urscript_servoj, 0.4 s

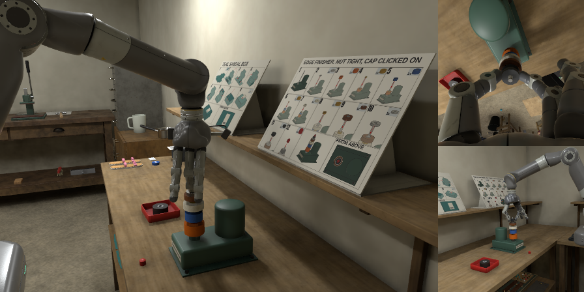R joints -42 22 -30 92 -11 81 108, 581 172 232, 0 0 -100, -53 -85 0, 29, tips 0 -29 175, 30 95 176, 0 24 177, -30 103 174. Torso joints 706. Camera 264 -660 543, 42 88 -23, 90 -43 0
servoj([-0.7277, 0.3888, -0.5254, 1.6125, -0.1976, 1.4144, 1.8873])
rq_move(206)
set_thumb([0.000, -0.029, 0.175])
set_index([0.030, 0.095, 0.176])
set_middle([0.000, 0.024, 0.177])
set_ring([-0.030, 0.103, 0.174])
set_torso([0.706])

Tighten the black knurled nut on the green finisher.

servoj([-0.8238, 0.4192, -0.6559, 1.6070, -0.1484, 1.4348, 2.4966])
rq_move(200)
set_thumb([0.000, -0.031, 0.175])
set_middle([0.000, 0.027, 0.178])
set_ring([-0.030, 0.104, 0.174])
